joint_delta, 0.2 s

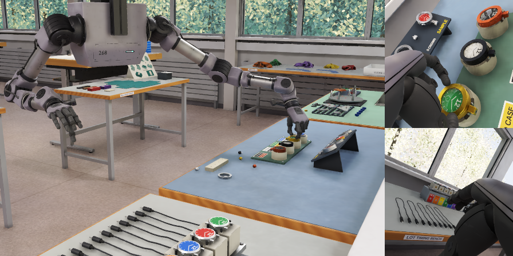R joints -42 22 135 -25 -22 55, 364 -300 190, 61 13 -78, 79 -16 59, 96, tips 15 -12 123, 26 105 124, 5 106 125, -16 106 122, -40 102 103. L joints 26 49 46 73 -61 -57, 481 662 51, 0 0 -100, -96 27 0, 27, tips 13 -19 109, 24 -76 110, 5 -45 63, -12 -43 56, -28 -40 51. Torso joints 547. Base. Camera 1738 -786 563, -79 56 -24, 58 82 1

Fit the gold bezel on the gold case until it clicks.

R498500500497501503500t500500500 L492505509503498504485t505475491i498524488m500500500r500500500l500500501 B500500500
